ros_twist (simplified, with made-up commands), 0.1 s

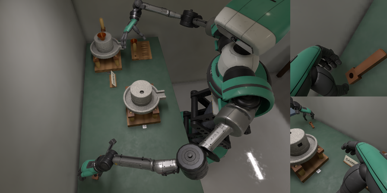R 544 -226 280, -41 44 -80, 76 65 -3, 96, tips 15 -23 117, 21 117 118, 4 117 119, -13 118 115, -27 112 97. L 633 492 59, 1 26 -96, -100 3 0, 47, tips 15 -16 124, 21 -78 125, 4 -78 125, -13 -79 121, -27 -81 109. Base. Camera 354 615 976, 8 -55 -83, -99 -15 0

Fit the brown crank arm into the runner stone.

right_twist: {linear: {x: 0.000, y: 0.000, z: 0.000}, angular: {x: 0.00, y: 0.00, z: 0.00}}
right_gripper: {position: 0.096}
right_thumb: {thumb_x: 0.000, thumb_y: 0.000, thumb_z: 0.000}
right_index: {index_x: 0.000, index_y: 0.000, index_z: 0.000}
right_middle: {middle_x: 0.000, middle_y: 0.000, middle_z: 0.000}
right_ring: {ring_x: 0.000, ring_y: 0.000, ring_z: 0.000}
right_little: {little_x: 0.000, little_y: 0.000, little_z: 0.000}
left_twist: {linear: {x: 0.000, y: 0.000, z: 0.000}, angular: {x: 0.00, y: 0.00, z: 0.00}}
left_gripper: {position: 0.048}
left_thumb: {thumb_x: 0.000, thumb_y: 0.000, thumb_z: 0.000}
left_index: {index_x: 0.000, index_y: 0.000, index_z: 0.000}
left_middle: {middle_x: 0.000, middle_y: 0.000, middle_z: 0.000}
left_ring: {ring_x: 0.000, ring_y: 0.000, ring_z: 0.000}
left_little: {little_x: 0.000, little_y: 0.000, little_z: 0.000}
cmd_vel: {linear: {x: 0.000, y: 0.000}, angular: {z: 0.00}}
